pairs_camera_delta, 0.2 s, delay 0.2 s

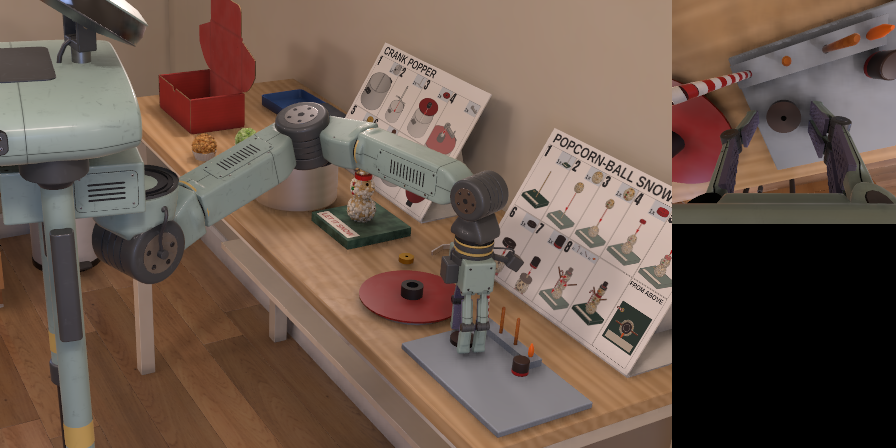R 212 178 1718, -4 90 42, 20 42 -88, 64. Base. Camera 914, 4 -90 -42

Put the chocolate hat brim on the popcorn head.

position x=+0 y=+0 z=+0 grip=-40 | base forward=+0 left=+0 turn_left=+0.0
